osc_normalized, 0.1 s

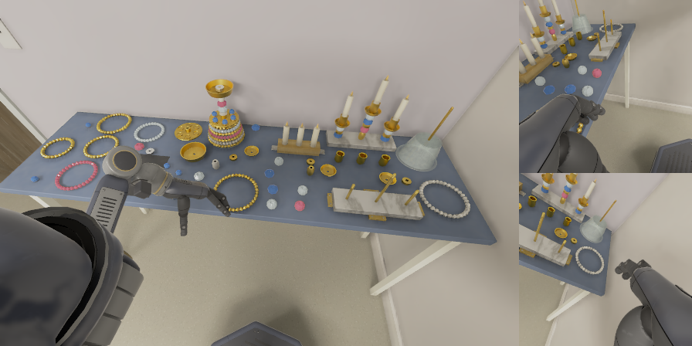R 384 -399 273, 0 0 -100, 100 0 0, 96, tips 15 -36 107, 21 130 107, 4 130 108, -13 130 105, -29 120 89. L 324 262 94, -31 -37 -88, -77 64 0, 96, tips 15 12 123, 21 -106 124, 4 -106 125, -13 -107 122, -28 -104 102. Base. Camera 104 27 629, 60 23 -76, 36 -93 0

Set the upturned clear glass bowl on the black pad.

[-0.009, 0.000, 0.003, 0.000, 0.000, 0.000, -1.00, 0.000, 0.000, 0.000, 0.000, 0.000, 0.000, 0.000, 0.000, 0.000, 0.000, 0.000, 0.000, 0.000, 0.000, 0.000, -0.007, -0.001, 0.002, 0.000, 0.000, 0.000, -1.00, 0.000, 0.000, 0.000, 0.000, 0.000, 0.000, 0.000, 0.000, 0.000, 0.000, 0.000, 0.000, 0.000, 0.000, 0.000, 0.024, -0.001, 0.011]
